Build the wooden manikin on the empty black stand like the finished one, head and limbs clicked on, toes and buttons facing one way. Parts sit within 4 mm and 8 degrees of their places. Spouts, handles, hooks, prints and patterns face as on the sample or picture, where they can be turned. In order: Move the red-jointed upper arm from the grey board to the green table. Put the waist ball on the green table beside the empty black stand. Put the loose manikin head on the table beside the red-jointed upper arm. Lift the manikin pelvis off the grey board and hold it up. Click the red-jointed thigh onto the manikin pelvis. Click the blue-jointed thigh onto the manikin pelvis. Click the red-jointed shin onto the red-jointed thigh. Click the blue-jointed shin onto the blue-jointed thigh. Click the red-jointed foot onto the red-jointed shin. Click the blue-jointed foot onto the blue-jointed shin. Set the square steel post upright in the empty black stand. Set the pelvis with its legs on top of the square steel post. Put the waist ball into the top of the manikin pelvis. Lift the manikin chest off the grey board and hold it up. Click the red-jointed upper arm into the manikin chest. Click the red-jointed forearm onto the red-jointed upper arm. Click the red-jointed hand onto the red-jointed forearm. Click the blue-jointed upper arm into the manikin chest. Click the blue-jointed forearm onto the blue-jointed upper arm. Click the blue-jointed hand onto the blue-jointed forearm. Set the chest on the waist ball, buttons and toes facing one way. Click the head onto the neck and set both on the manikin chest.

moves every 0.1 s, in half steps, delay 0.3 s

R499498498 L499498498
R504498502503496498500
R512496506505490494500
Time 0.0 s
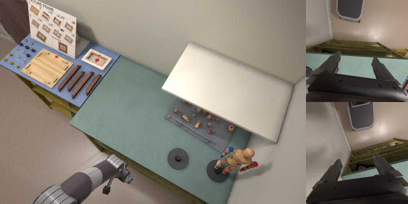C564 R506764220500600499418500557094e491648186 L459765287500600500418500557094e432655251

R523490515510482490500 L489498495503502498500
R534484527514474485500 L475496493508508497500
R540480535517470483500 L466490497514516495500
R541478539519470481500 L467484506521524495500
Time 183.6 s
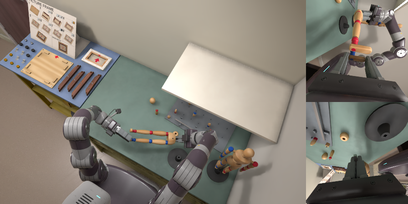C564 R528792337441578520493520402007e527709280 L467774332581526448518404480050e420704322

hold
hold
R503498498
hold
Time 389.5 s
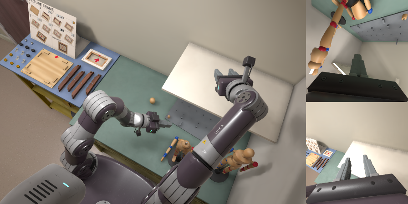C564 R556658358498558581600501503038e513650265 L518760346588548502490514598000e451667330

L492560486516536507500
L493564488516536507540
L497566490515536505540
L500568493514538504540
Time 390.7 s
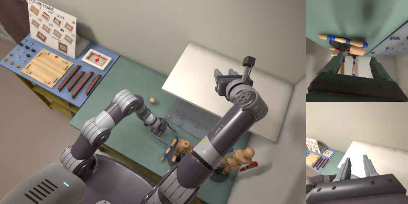C564 R556658358498558581600501502038e512650265 L525800343568563462557487581081e467698348

hold
R497498499
hold
hold
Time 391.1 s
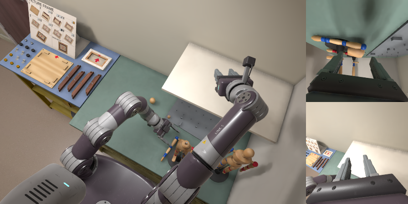C564 R556658358498558581600501503038e512650265 L528802343568563463558486581081e470702347

hold
hold
hold
L500498500
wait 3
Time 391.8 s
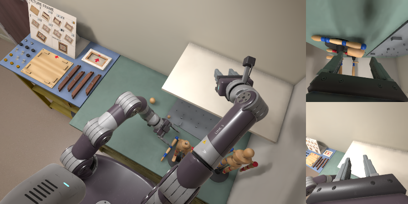C564 R556658358498558581600501503038e513650265 L528802343568563463557486581081e470701347

L511510491
L524522482
L531530478
L530532476503502501500
L527528480
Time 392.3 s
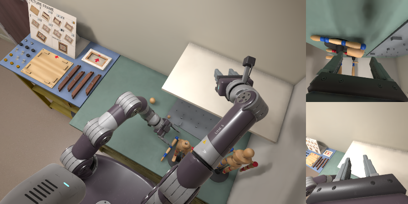C564 R556658358498558581600501503038e513650265 L529803343568563463557486581081e470702347

L523520484
L516514488
L509510492
hold
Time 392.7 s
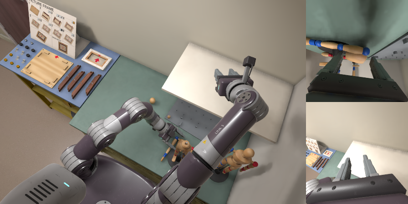C564 R556658358498558581600501502038e512650265 L536810338567564462558486580081e477710343

L500500500
L499498498
L499498498500500500460
L497498499500500500460
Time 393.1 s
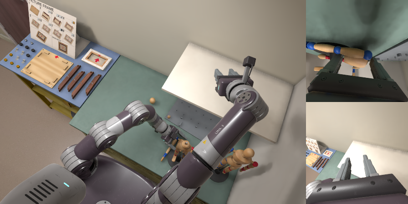C564 R556658358498558581600501503038e512650265 L538812336567564463558486580081e478712342

L497498499499500498460
L497498499499500498490
L497498499500500500490
L497498499500500500490
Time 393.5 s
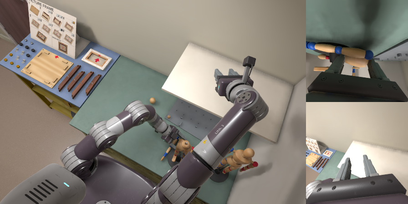C564 R556658358498558581600501503038e513650265 L539812336567564463558486580066e478712342

hold
hold
hold
hold
L504488502503498501500
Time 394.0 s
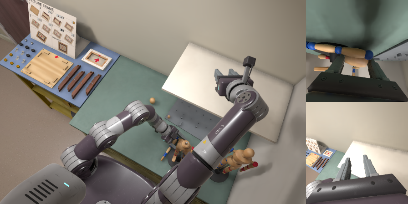C564 R556658358498558581600501503038e513650265 L538812336567564462558486580066e478712342

L510478506504496500500
L516472512509488499500
L516474516513482502500
L514476517514482501500
L510482513512486500500
L504490507
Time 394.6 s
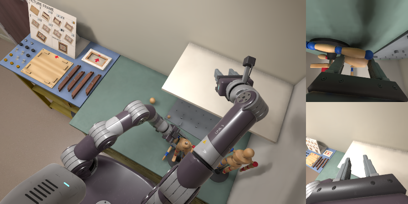C564 R556658358498558581600501503038e513650265 L541809338569565467555483582066e478708341

hold
hold
L501488513507494496500
L503476529512488493500
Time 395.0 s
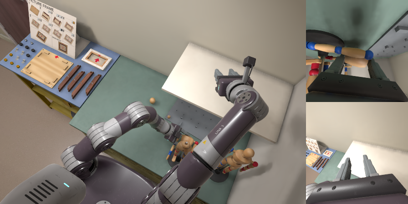C564 R556658358498558581600501503038e513650265 L543806341571568479547477585066e478704337

L502466540518486492500
L501464546520484491500
L498462545522482490500
L494460542522482490500
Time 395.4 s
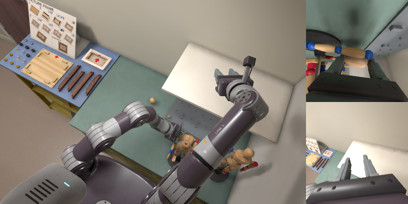C564 R556658358498558581600501503038e513650265 L544804344573567485543472586066e477702337

L494464534519486494500
L493472525513490495500
L495484512508494498500
hold
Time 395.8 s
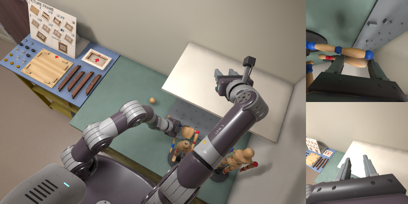C564 R556658358498558581600501503038e513650265 L544796353578562504530457585066e475697335

hold
hold
R489504504500502507500 L488482507502502499500
R478512510500504516500 L474466515503504498500
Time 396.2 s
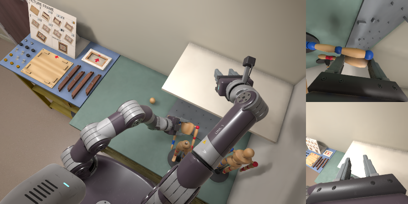C564 R556658358498558581600501503038e513650265 L543793356579560512525451583066e474695334

R467522519502506527500 L454456524511514498500
R458530524502508536500 L438458529519522496500
R454534524500508539500 L432468525523526496500
R456534523500508539500 L432480518523528496500
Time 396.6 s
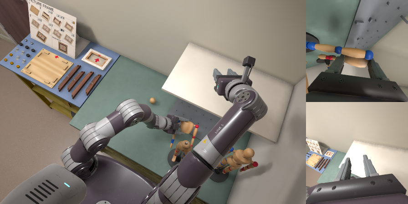C564 R554659359496558581600506501038e512650265 L541790358579560512526450582066e471692335

R456534520498510540500 L434486510522530494500
R457534518497510539500 L436490505523530492500
R456534516497510539500 L435494498523530492500
R456536516494510538500 L436494493522530490500
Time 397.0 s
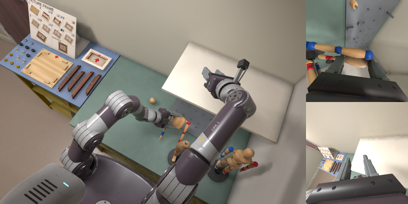C564 R546666364485555582594532495038e511650265 L528783363582557507538438568066e462686341

R457536513492510539500 L436492488520528486500
R460538511492512539500 L435492484519528485500
R459538510491512537500 L438492480518528483500
R460538507491512537500 L439490478519526480500
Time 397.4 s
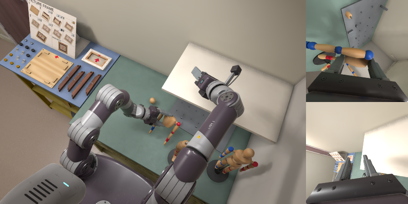C564 R537674368477552582581557487038e510650265 L515782363585552498547426548066e452686348

R459540505490512538500 L438488473518524476500
R463538503489514536500 L440486472517522474500
R463540503488514535500 L442484471516522472500
R463540500488514535500 L443484473516520472500
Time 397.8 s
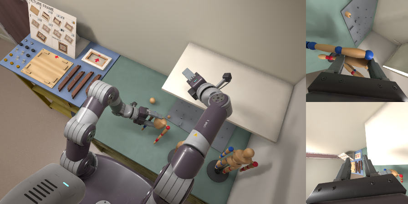C564 R529682371470550581561576476038e509650266 L502780360590543488544415528066e443688353

R464542498486514536500 L445482472514516469500
R464544498485514534500 L447482473514512469500
R465544495484514532500 L454486476514508469500
R466546492484516532500 L461494481512506472500
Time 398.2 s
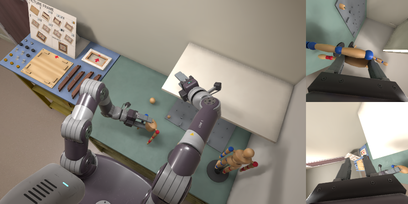C564 R520692372465548580533587462038e507650266 L488777354594526477528404509066e430695360

R467546491482516533500 L472502488507504480500
R466548489482516533500 L484506493505502488500
R468548488481516532500 L493506495
R469548486481518532500 L498502497501500497500
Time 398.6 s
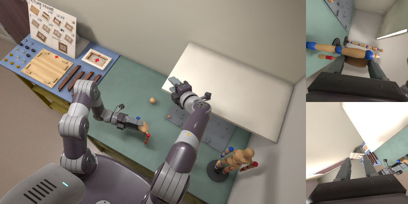C564 R514700372463549579510587451038e507651266 L480775351596510474510401499066e423701363

R469550483480518530500
R470550480480518530500
R471552477477518529500
R470552476477518529500
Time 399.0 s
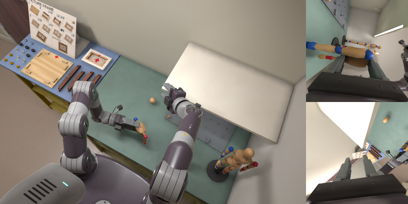C564 R507711370461550577484579440038e506651267 L478776350596505473505400497066e421705364

R471554473476518527500
R471556473478520526500
R472556472477520525500
R472556468474520524500
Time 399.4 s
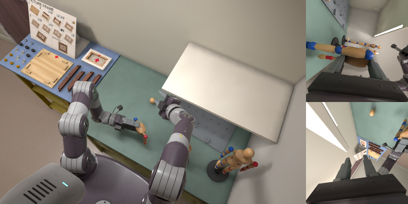C564 R501722366460554574460563433038e505652268 L478776350596505473504400497066e421705364

R475556464474520524500
R474558462474522524529
R474560459474522522500
R475560457473522520500
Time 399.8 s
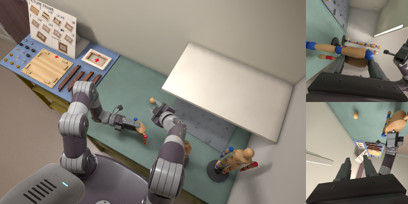C564 R495734360461559571440542432038e504653270 L478776350596505473504400497066e421705364

R477562456472520519500
R477564456472522519500
R474564459474520515500
R477558467477516513500
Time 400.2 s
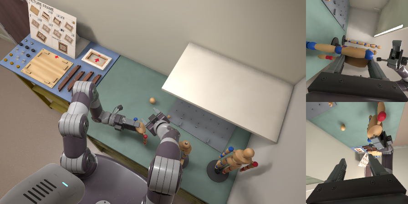C564 R490746352462566565424518437067e503654272 L478776350596505473504400497066e421705364

R480546481484510509500
R485532495
R491516501497500499500
hold
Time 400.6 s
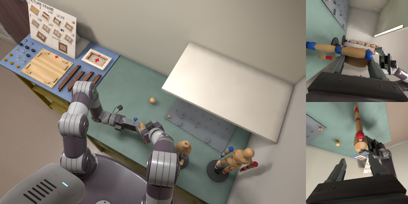C564 R484761344463573557414496448067e502658279 L478776350596505473504400497066e421705364

R501498497500500500500
hold
R501498497
hold
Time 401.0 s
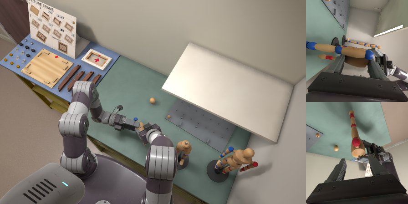C564 R483764344463575555414495449067e502659281 L478776350596505473504400497066e421705364

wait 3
R503498498 L502498496
R505498497
hold
hold
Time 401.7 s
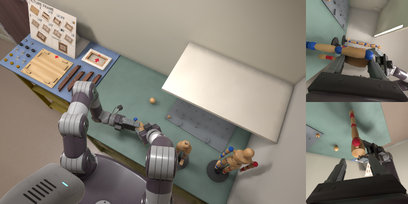C564 R483764344463575555414495449067e502659281 L478776350596505473504400497066e421705364

hold
R494516497
R487532498
R484540500499498498500
R485538502
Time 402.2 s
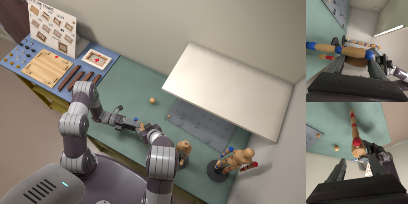C564 R483764344463575555414495449067e502659281 L478776350596505473504400497066e421705364

R485534506
R488524511
R490518510
R494512506
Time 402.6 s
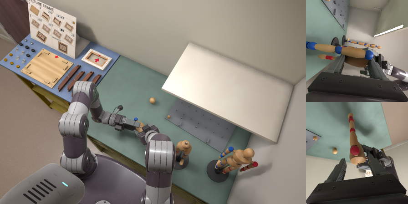C564 R480773345463575555414495448067e500665289 L478776350596505473504400497066e421705364

R497506502
R500500500
hold
R501496497502500499460
